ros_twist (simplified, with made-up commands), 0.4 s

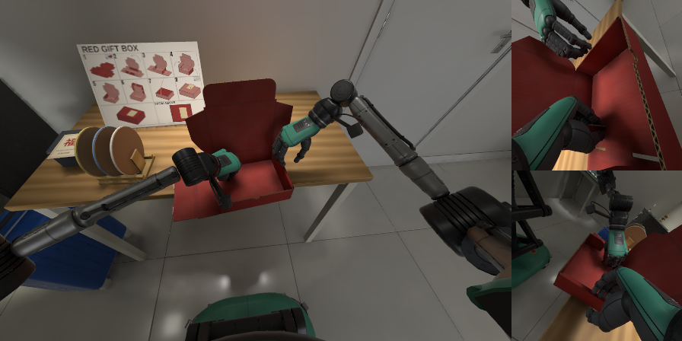R 511 -168 844, 0 0 -100, -8 100 0, 28, tips 15 25 124, 21 68 126, 4 69 125, -12 69 121, -27 71 109. L 518 31 779, 31 18 -94, -59 81 -4, 0, tips 15 -39 124, 21 -50 124, 3 -51 125, -12 -52 120, -27 -52 108. Base. Camera 157 -10 1245, 63 -9 -77, -12 -99 2

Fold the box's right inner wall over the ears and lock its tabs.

right_twist: {linear: {x: 0.001, y: -0.002, z: -0.016}, angular: {x: 0.00, y: 0.00, z: 0.00}}
right_gripper: {position: 0.029}
right_thumb: {thumb_x: 0.000, thumb_y: 0.000, thumb_z: 0.000}
right_index: {index_x: 0.000, index_y: 0.000, index_z: 0.000}
right_middle: {middle_x: 0.000, middle_y: 0.000, middle_z: 0.000}
right_ring: {ring_x: 0.000, ring_y: 0.000, ring_z: 0.000}
right_little: {little_x: 0.000, little_y: 0.000, little_z: 0.000}
left_twist: {linear: {x: 0.000, y: 0.000, z: 0.000}, angular: {x: 0.00, y: 0.00, z: 0.00}}
left_gripper: {position: 0.000}
left_thumb: {thumb_x: -0.002, thumb_y: 0.000, thumb_z: 0.000}
left_index: {index_x: -0.002, index_y: 0.004, index_z: -0.002}
left_middle: {middle_x: 0.002, middle_y: 0.001, middle_z: -0.003}
left_ring: {ring_x: 0.000, ring_y: 0.000, ring_z: 0.000}
left_little: {little_x: 0.000, little_y: 0.000, little_z: 0.000}
cmd_vel: {linear: {x: 0.000, y: 0.000}, angular: {z: 0.000}}
